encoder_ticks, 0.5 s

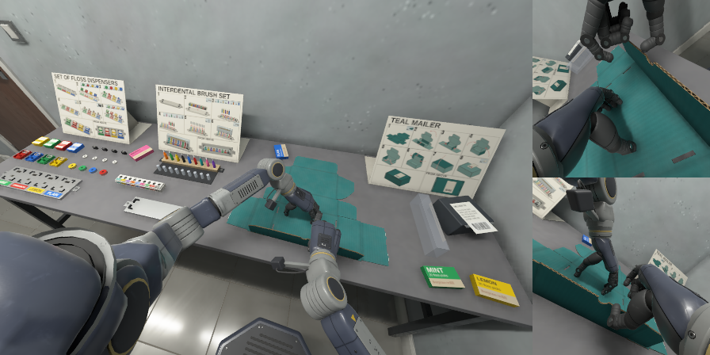R joints -68 -12 19 113 -49 -60 60, 423 -35 85, 48 2 -88, 88 1 48, 25, tips 21 22 107, 15 81 111, 6 44 74, -10 41 66, -21 39 60. L joints 20 46 -60 63 72 -71 -65, 510 22 17, 2 -1 -100, -1 100 -1, 80, tips 13 0 124, 21 -94 125, 5 -96 125, -12 -95 122, -28 -96 107. Torso joints 582. Base. Camera 101 24 662, 64 20 -74, 30 -96 0
1270,1916,2262,3328,1491,1366,2726,25,21,22,107,15,81,111,6,44,74,-10,41,66,-21,39,60,2277,2570,1365,2760,2862,1238,1303,80,13,0,124,21,-94,125,5,-96,125,-12,-95,122,-28,-96,107,582,0,0,2048

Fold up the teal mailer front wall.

1362,2042,2395,3236,1711,1429,2448,37,14,10,113,15,81,111,6,44,74,-10,41,66,-22,39,60,2273,2562,1362,2739,2865,1239,1289,77,20,-3,125,21,-94,125,6,-95,127,-12,-94,122,-28,-96,107,580,0,0,2048
